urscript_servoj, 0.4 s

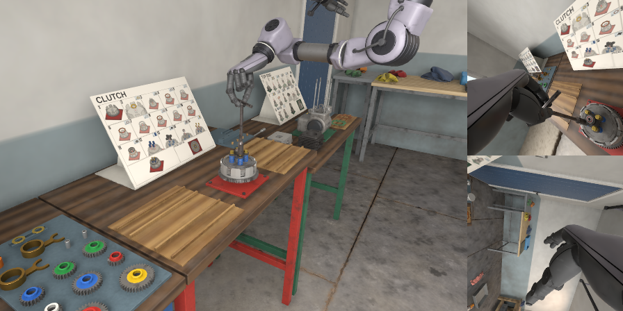R joints 72 -4 16 104 97 -152, 642 -365 508, -59 -67 -45, 68 -71 16, 96, tips 15 -12 123, 26 105 124, 5 106 125, -16 106 122, -40 102 103. L joints 7 7 82 -39 -88 68, 420 453 264, -22 19 -96, -30 -95 -12, 2, tips 15 -38 123, 21 -54 125, 5 -57 125, -12 -43 56, -28 -40 51. Torso joints 768. Base. Camera -246 1052 492, 69 -60 -40, -65 -76 2
servoj([1.2530, -0.0671, 0.2839, 1.8169, 1.6844, -2.6488]) # right
rq_move(0) # right
set_thumb([0.015, -0.012, 0.123]) # right
set_index([0.026, 0.105, 0.124]) # right
set_middle([0.005, 0.106, 0.125]) # right
set_ring([-0.016, 0.106, 0.122]) # right
set_little([-0.040, 0.102, 0.103]) # right
servoj([0.1195, 0.1299, 1.4234, -0.6791, -1.5368, 1.1917]) # left
rq_move(250) # left
set_thumb([0.015, -0.038, 0.123]) # left
set_index([0.021, -0.054, 0.125]) # left
set_middle([0.005, -0.057, 0.125]) # left
set_ring([-0.012, -0.043, 0.056]) # left
set_little([-0.028, -0.040, 0.051]) # left
set_torso([0.768])
set_base([0.000, 0.000, 0.0000])

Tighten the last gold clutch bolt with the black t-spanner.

servoj([0.1194, 0.1301, 1.4246, -0.6787, -1.5375, 1.1911]) # left
rq_move(199) # left
set_thumb([0.014, -0.029, 0.124]) # left
set_index([0.022, -0.063, 0.125]) # left
set_middle([0.005, -0.064, 0.125]) # left
set_ring([-0.012, -0.042, 0.061]) # left
set_little([-0.028, -0.039, 0.055]) # left
set_base([0.000, 0.000, -0.0003])
